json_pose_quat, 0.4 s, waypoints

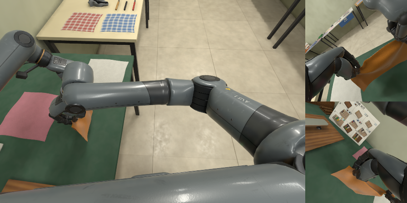R 372 266 166, 0 -2 -100, -6 100 -2, 0, tips 17 44 121, 24 57 124, 6 55 123, -14 43 57. L 544 279 164, 0 1 -100, -7 100 1, 0, tips 18 -43 122, 24 -57 125, 6 -54 124, -14 -43 57. Base. Head -6 58. Camera 118 -7 660, 52 -5 -85, -10 -100 0
{"right": {"position": [0.372, 0.266, 0.166], "rotation": [0.001, 0.029, -1.000, 0.008], "gripper": 0.000, "thumb": [0.017, 0.044, 0.121], "index": [0.024, 0.057, 0.124], "middle": [0.006, 0.055, 0.123], "ring": [-0.014, 0.043, 0.057]}, "left": {"position": [0.544, 0.279, 0.164], "rotation": [0.002, -0.033, 0.999, 0.004], "gripper": 0.000, "thumb": [0.018, -0.043, 0.122], "index": [0.024, -0.057, 0.125], "middle": [0.006, -0.054, 0.124], "ring": [-0.014, -0.043, 0.057]}, "base": [0.000, 0.000, 0.000], "head": [-0.099, 1.018]}

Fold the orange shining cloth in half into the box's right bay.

{"right": {"position": [0.372, 0.266, 0.177], "thumb": [0.020, 0.062, 0.113], "index": [0.023, 0.045, 0.119], "middle": [0.006, 0.046, 0.119], "ring": [-0.013, 0.043, 0.056]}, "left": {"position": [0.544, 0.279, 0.176], "rotation": [0.000, -0.034, 0.999, 0.003], "thumb": [0.020, -0.062, 0.113], "index": [0.023, -0.043, 0.119], "middle": [0.006, -0.045, 0.119], "ring": [-0.013, -0.043, 0.057]}, "head": [-0.096, 1.018]}
